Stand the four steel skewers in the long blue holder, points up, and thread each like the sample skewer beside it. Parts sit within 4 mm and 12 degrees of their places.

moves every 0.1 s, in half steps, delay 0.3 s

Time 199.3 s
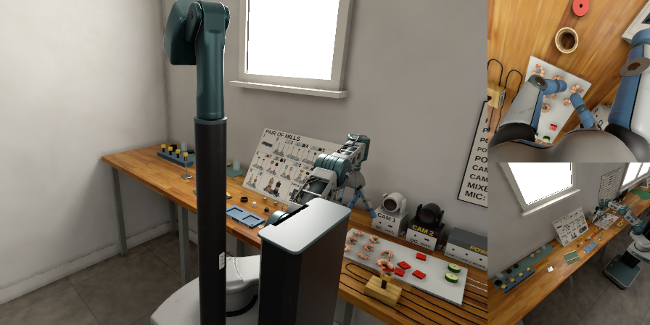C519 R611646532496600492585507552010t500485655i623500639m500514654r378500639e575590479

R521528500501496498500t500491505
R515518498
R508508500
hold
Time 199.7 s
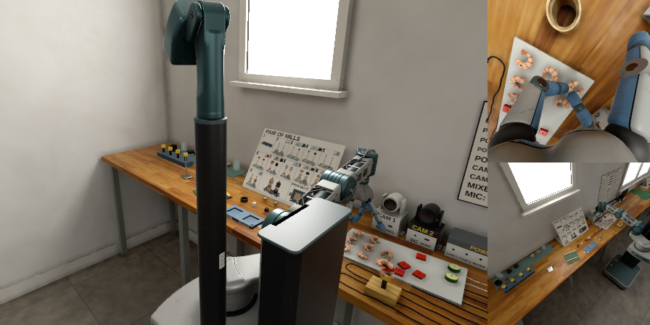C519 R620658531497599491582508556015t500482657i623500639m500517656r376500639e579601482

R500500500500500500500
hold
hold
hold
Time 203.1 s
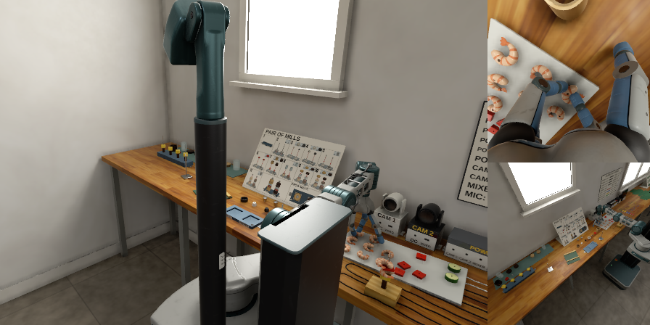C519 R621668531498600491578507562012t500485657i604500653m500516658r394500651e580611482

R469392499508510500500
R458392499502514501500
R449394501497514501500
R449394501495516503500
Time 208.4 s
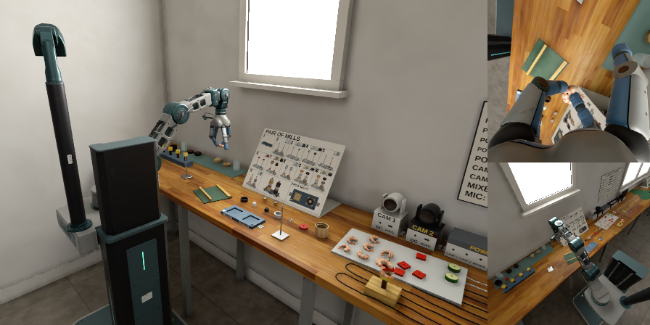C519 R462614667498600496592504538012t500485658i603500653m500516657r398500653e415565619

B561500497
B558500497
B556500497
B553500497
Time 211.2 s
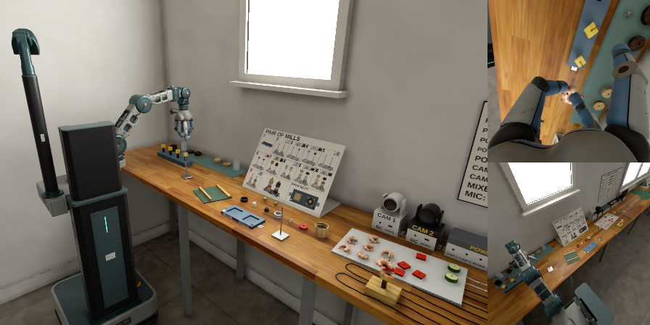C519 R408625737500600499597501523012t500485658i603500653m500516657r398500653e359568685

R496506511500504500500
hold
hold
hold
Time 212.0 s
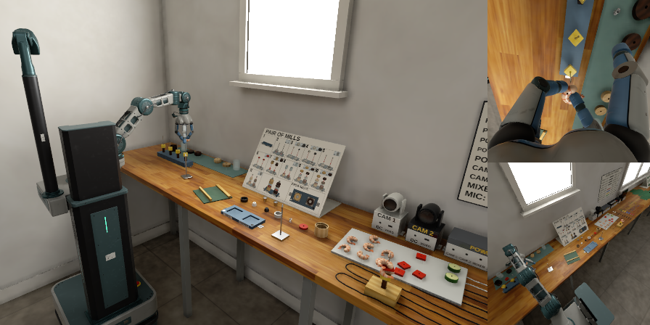C519 R407629742500600500599500516012t500485658i603500653m500516657r398500653e359570688

R502524513
R501520504
R500524500
R498532499
R499546502
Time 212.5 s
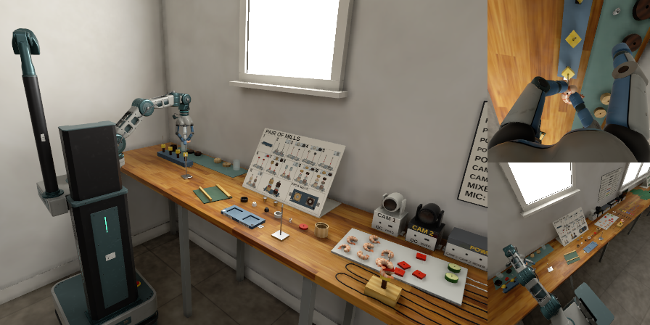C519 R407633744500600500599500516012t500485658i603500653m500516657r398500653e359572690

R500558500
R500556500
R498546499
R498532499
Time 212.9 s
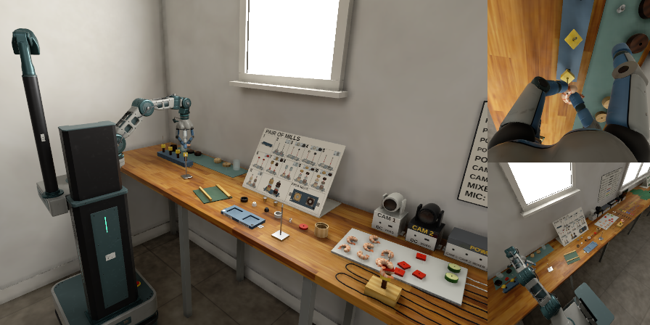C519 R407642744500600500599500516012t500485658i603500653m500516657r398500653e360572690

R500520500
R500510500
hold
hold
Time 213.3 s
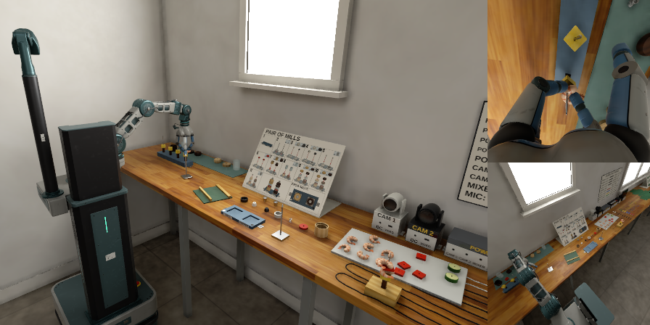C519 R407650744500600500599500516012t500485658i603500653m500516657r398500653e360573690

hold
Rt500504498m500494497
Rt500501499m500498499
Rt500499500m500501500
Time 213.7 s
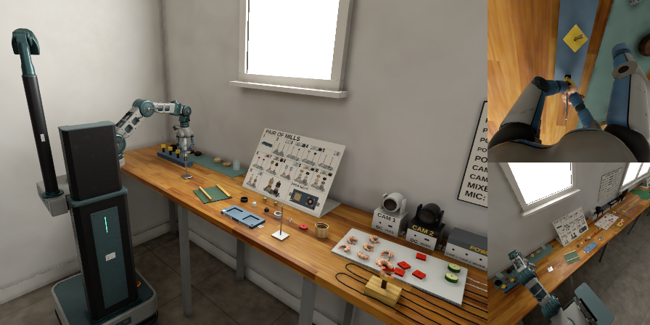C519 R407650744500600500599500516013t500484658i603500653m500516657r398500653e360573690

Rt500497500m500503500
Rm500503500
hold
R500496500
R501480498
R502460492m500501500
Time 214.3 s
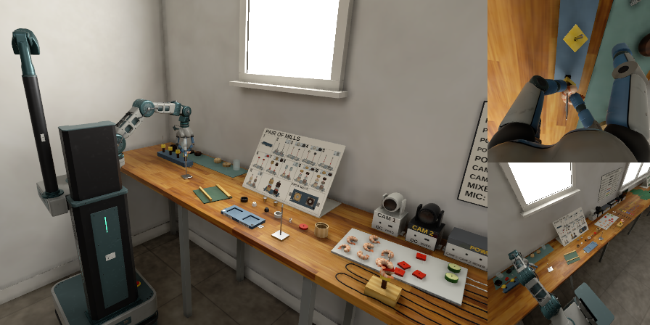C519 R407650744500600500599500516018t500481658i603500653m500518657r398500653e360573690

R509444471500504500500t500499500i504500498r496500498
R519438445500508500500i512500492r487500492
R527448420499512502500i514500491r484500490
R531462407499512502500i514500490r485500490
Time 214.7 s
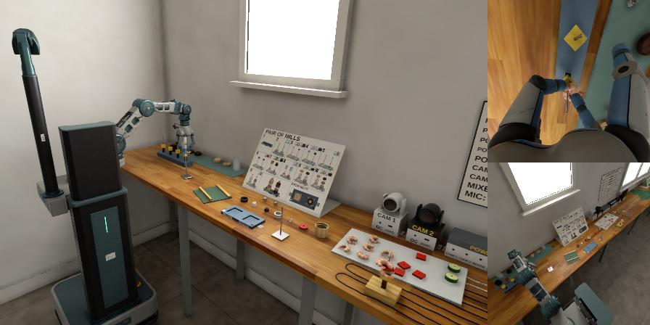C519 R408643741500600500599500515019t500481658i603500653m500519657r398500653e359571688

R533470401497514501500i510500493r489500492
R531472401497514501500i508500494r493500494e509476438
R531472401497514503500
R534470399497514503500r498500498
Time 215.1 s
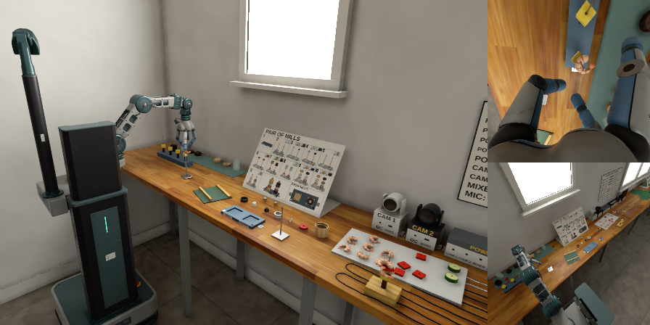C519 R414635723500600500600500507020t500480658i619500643m500519657r380500642e360563677

R533470401499514502500i501500499
R531472401499514502500i501500499
R531472401497514501500
R532472405497512501500
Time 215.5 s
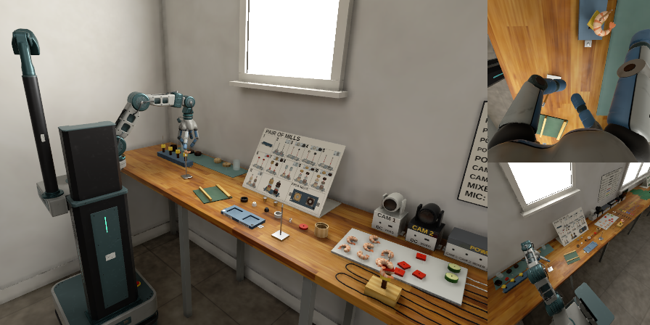C519 R420629705498600499600502498020t500480658i623500639m500519657r377500639e361559664

R528476417497512503500
R525478426499510502500
R519484441499508502500
R514488454499506502500
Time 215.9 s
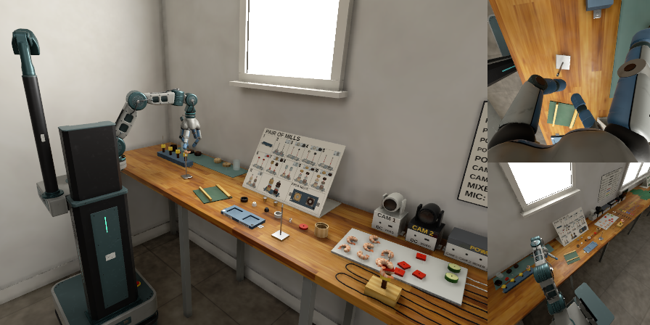C519 R426623685497600498599503488020t500480658i624500639m500519657r376500639e363558655

R510492468
R507496479498504499500
hold
R499498497
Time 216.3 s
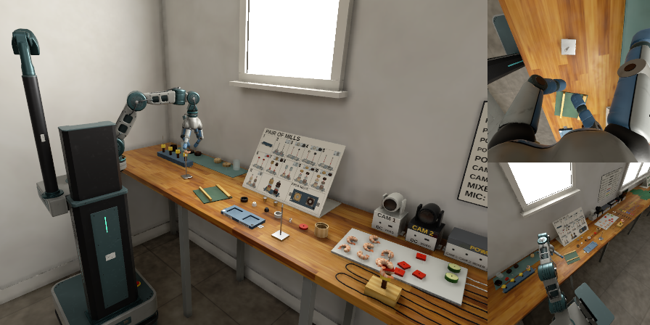C519 R431620672495600498598504483020t500480658i624500638m500519657r376500639e365558651

hold
hold
hold
B499500500
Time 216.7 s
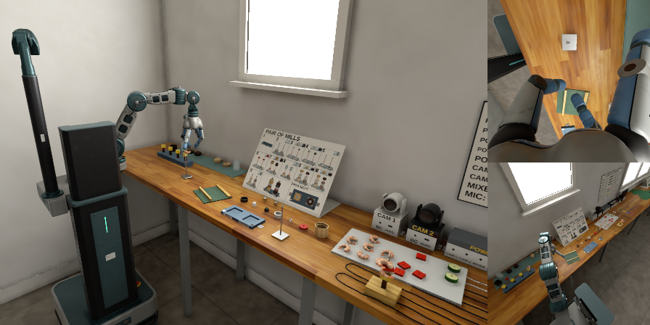C519 R431619671496600498598504482020t500480658i624500638m500519657r376500639e365558650

B496500500
B491500500
B486500500
R503500499 B481500501
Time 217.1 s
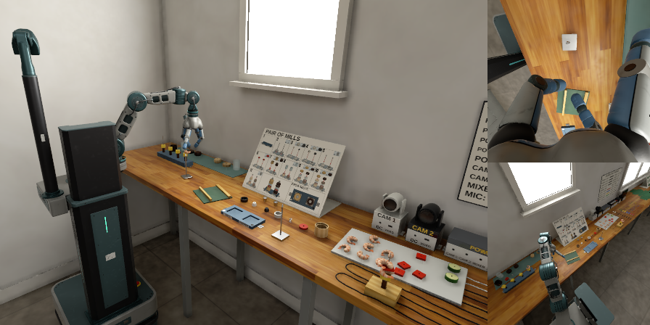C519 R431620671496600498598503482020t500480658i624500638m500519657r376500639e365558650

B477500502
B472500502
B467500502
B463500502
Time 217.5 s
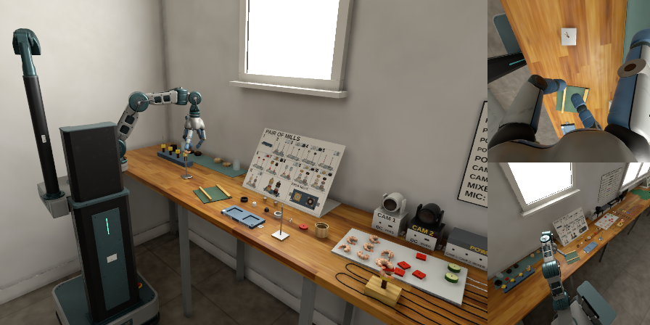C519 R436620666496600498598503482020t500480658i624500638m500519657r376500639e371558644

B459500503
B455500503
B451500503
B447500503
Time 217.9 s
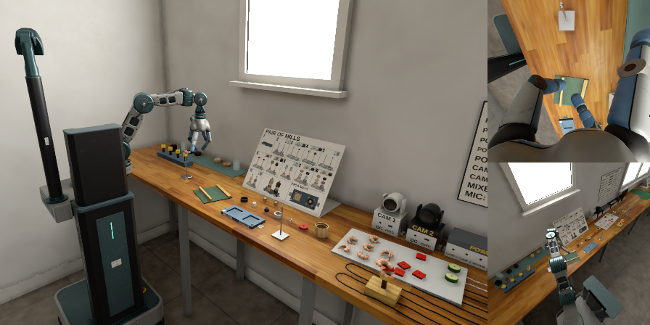C519 R447620655496600498598503482020t500480658i624500638m500519657r376500639e381558633

B444500503
B441500504
B438500504
B435500504
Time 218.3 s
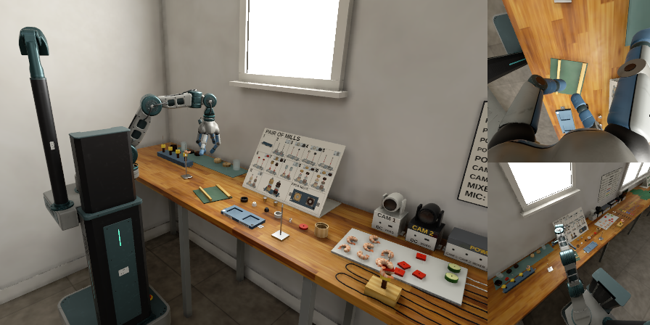C519 R462620639496600498599503483020t500480658i624500638m500519657r376500639e397558617

B433500504
B431500504
B429500504
B428499504
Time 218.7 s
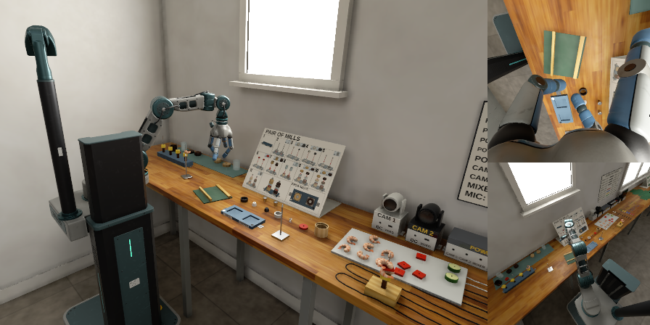C519 R478620623496600498599503484020t500480658i624500638m500519657r376500639e416558597

B427499505
B426500503
B425500502
B425500504
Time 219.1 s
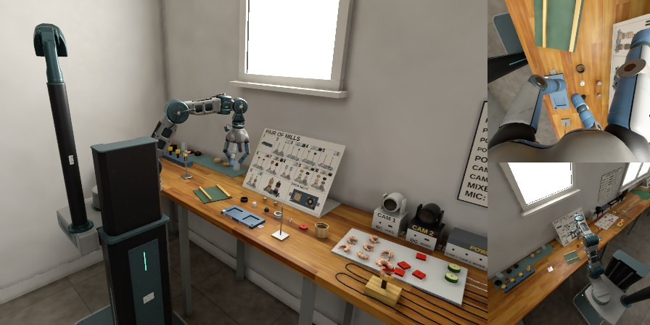C519 R499620602496600498599504486020t500480658i624500638m500519657r376500639e437558576

B425500504
B426500504
B426499505
B427499505
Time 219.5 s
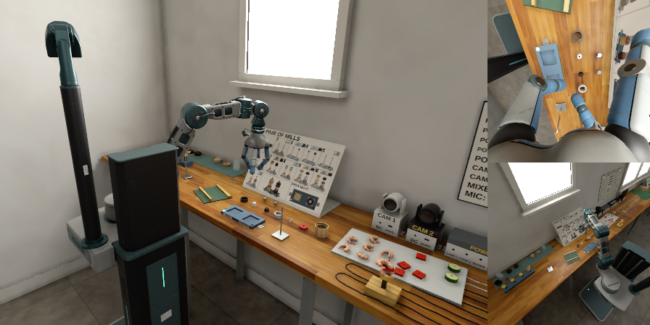C519 R522620580496600498599504486020t500480658i624500638m500519657r376500639e460558553

B429500503
B431500501
B432500503
B434500504
